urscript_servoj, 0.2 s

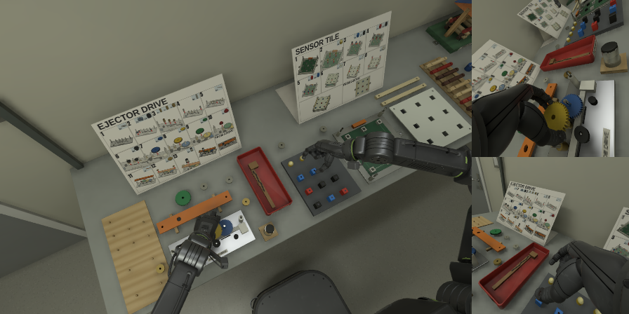R joints 99 60 -96 110 89 -44 51, 537 -139 162, -10 49 -86, 98 20 1, 31, tips 13 10 105, 12 70 105, 5 37 62, -8 34 55, -18 33 50. L joints 112 65 -122 115 85 -39 13, 500 221 74, 0 0 -100, -78 63 0, 46, tips 13 -10 104, 20 -69 105, 6 -69 105, -9 -35 48, -18 -34 43. Torso joints 642. Base. Camera 345 216 940, 37 -18 -91, -44 -90 0
servoj([1.7282, 1.0401, -1.6794, 1.9179, 1.5596, -0.7595, 0.8918]) # right
rq_move(156) # right
set_thumb([0.013, 0.010, 0.105]) # right
set_index([0.012, 0.070, 0.105]) # right
set_middle([0.005, 0.037, 0.062]) # right
set_ring([-0.008, 0.034, 0.055]) # right
set_little([-0.018, 0.033, 0.050]) # right
servoj([1.9551, 1.1349, -2.1333, 2.0118, 1.4799, -0.6775, 0.2281]) # left
rq_move(109) # left
set_thumb([0.013, -0.010, 0.104]) # left
set_index([0.020, -0.069, 0.105]) # left
set_middle([0.006, -0.069, 0.105]) # left
set_ring([-0.009, -0.035, 0.048]) # left
set_little([-0.018, -0.034, 0.043]) # left
set_torso([0.642])
set_base([0.000, 0.000, 0.0000])

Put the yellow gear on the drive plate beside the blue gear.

rq_move(154) # right
set_thumb([0.012, 0.009, 0.105]) # right
set_index([0.012, 0.069, 0.105]) # right
servoj([1.9375, 1.1314, -2.1382, 2.0100, 1.4591, -0.6621, 0.2389]) # left
rq_move(156) # left
set_thumb([0.014, -0.025, 0.102]) # left
set_index([0.019, -0.060, 0.104]) # left
set_middle([0.006, -0.061, 0.103]) # left
set_ring([-0.008, -0.034, 0.048]) # left
set_base([0.000, 0.000, -0.0004])
